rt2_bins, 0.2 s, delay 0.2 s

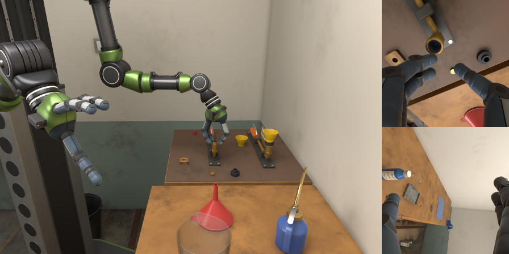R 486 -339 384, 93 -27 -24, 23 -7 97, 126, tips 0 -75 146, 12 74 147, -12 74 147. L 504 298 116, 0 0 -100, 98 -21 0, 24, tips 0 21 145, 12 -19 146, -12 -20 147. Base. Camera 793 -662 582, -35 86 -38, 93 38 -1

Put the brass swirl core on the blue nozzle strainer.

0 128 128 128 128 128 128 0 128 128 128 128 128 128 128 128 128 131 115 109 129 129 117 206 128 128 128 128 128 128 128 128 128 128 128 128
